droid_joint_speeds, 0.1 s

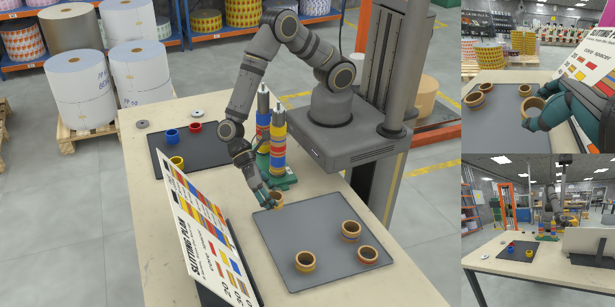R joints 2 40 18 108 59 50 -81, 382 251 899, -55 33 -77, 51 86 0, 42, tips 13 11 104, 18 64 105, 3 66 105. Torso joints 572. Base. Camera 740 984 1646, -25 -77 -59, -93 35 -5

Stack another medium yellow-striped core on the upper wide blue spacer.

[0.37, -0.50, -0.15, 0.21, -0.25, 0.52, 0.05, 0.66, 0.000, 0.000, 0.000, 0.000, 0.000, 0.000, 0.000, 0.000, 0.000, 0.000, 0.000, 0.000, 0.00]
